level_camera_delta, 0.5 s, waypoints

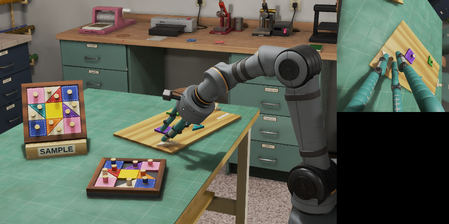R -13 594 1449, -49 72 48, -52 -69 51, 27. Camera 641, -1 34 94, 100 2 0

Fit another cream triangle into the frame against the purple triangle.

R498503502500500500488
